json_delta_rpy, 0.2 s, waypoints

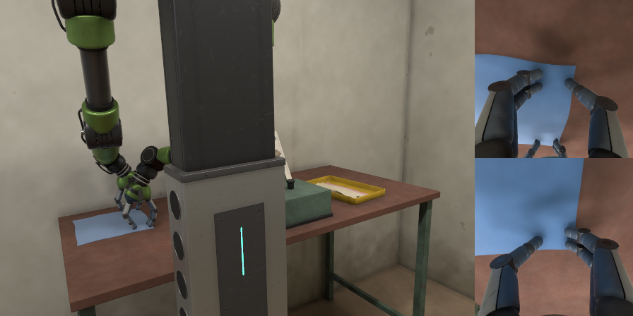R 387 90 17, 0 -1 -100, -2 -100 1, 33, tips 0 -26 146, 12 24 147, -12 25 147. L 584 83 17, 1 1 -100, -2 -100 -1, 33, tips 0 25 145, 12 -25 146, -12 -25 146. Base. Camera -797 339 474, 86 -47 -20, -49 -87 -4

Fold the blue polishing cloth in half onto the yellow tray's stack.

{"right": {"position": {"x": -0.1, "y": -2.3, "z": -1.7}, "rotation": {"roll": 0.2, "pitch": -0.1, "yaw": 0.0}, "grip": 0.13, "thumb": {"thumb_x": 0.0, "thumb_y": 10.3, "thumb_z": -3.1}, "index": {"index_x": 0.0, "index_y": -7.6, "index_z": -2.0}, "middle": {"middle_x": 0.0, "middle_y": -7.6, "middle_z": -2.0}}, "left": {"position": {"x": 0.4, "y": -1.9, "z": -1.0}, "grip": 0.14, "thumb": {"thumb_x": 0.0, "thumb_y": -9.5, "thumb_z": -2.8}, "index": {"index_x": 0.0, "index_y": 6.6, "index_z": -1.8}, "middle": {"middle_x": 0.0, "middle_y": 6.9, "middle_z": -1.5}}, "base": {"forward": 0.2, "left": 0.1, "turn_left": 0.0}}
